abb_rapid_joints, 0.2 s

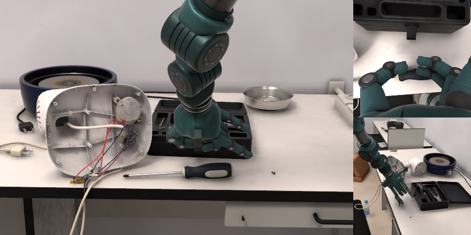R joints -49 43 112 29 3 132, 536 345 62, 57 -8 -82, -3 -100 7, 14, tips 0 -17 128, 35 103 129, 12 15 131, -12 15 131, -35 103 129. Camera -571 403 510, 94 -1 -33, 0 -100 2
MoveAbsJ [-48.6,42.7,112.3,28.7,3.2,131.7], vmax, fine, tool0;
g_MoveTo 14.2;
Set_thumb [0.0,-17.2,128.5];
Set_index [34.5,102.8,129.0];
Set_middle [11.5,15.5,130.6];
Set_ring [-11.5,15.0,130.9];
Set_little [-34.5,102.5,129.1];

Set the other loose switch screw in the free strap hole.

MoveAbsJ [-40.5,40.9,111.5,20.5,11.9,129.1], vmax, fine, tool0;
g_MoveTo 14.5;
Set_thumb [0.0,-17.1,128.6];
Set_index [34.5,102.5,129.3];
Set_middle [11.5,15.7,130.7];
Set_ring [-11.5,15.1,130.8];
Set_little [-34.5,101.9,129.1];
